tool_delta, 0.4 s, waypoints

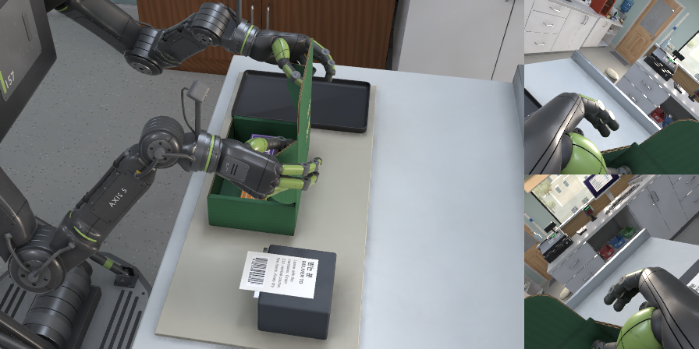R 67 723 800, 77 30 57, 58 6 -81, 44, tips 15 18 125, 24 77 125, 6 77 125, -11 40 67, -21 39 60. L 104 726 1018, 54 30 -78, -81 -7 -59, 44, tips 15 -17 125, 23 -77 125, 7 -76 125, -10 -40 66, -21 -39 60. Base. Camera 925, 0 69 72, 100 -1 0

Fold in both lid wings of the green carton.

R500464510507498499501t500500499i500499500m500499500r501500499l501500500 L500536509494499501501t500501499m500500500r500500501l501500500 B500500500
